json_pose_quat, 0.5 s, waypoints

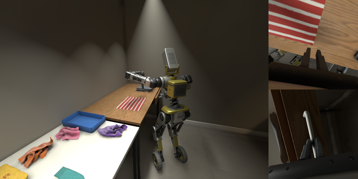R 619 -202 734, 75 56 -35, -21 -30 -93, 12. L 410 215 981, -5 -7 -100, 86 -51 0, 18. Base. Camera -1048 721 1430, 93 -24 -29, -26 -97 -3
{"right": {"position": [0.619, -0.202, 0.734], "rotation": [0.496, -0.754, 0.324, -0.284], "gripper": 0.012}, "left": {"position": [0.410, 0.215, 0.981], "rotation": [0.021, 0.868, 0.494, -0.038], "gripper": 0.018}, "base": [0.000, 0.000, 0.000]}

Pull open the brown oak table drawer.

{"right": {"position": [0.530, -0.336, 0.729], "rotation": [0.492, -0.749, 0.334, -0.292], "gripper": 0.000}, "left": {"position": [0.410, 0.214, 0.981], "rotation": [0.020, 0.868, 0.494, -0.037]}}
